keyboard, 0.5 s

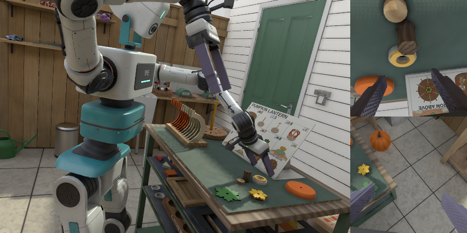R 131 58 639, 46 87 -20, -39 0 -92, 128. L 431 390 945, 58 76 28, -43 0 90, 86. Base. Camera 459, 4 24 97, 99 -16 0

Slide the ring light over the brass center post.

L> d2 f3 s8 l1
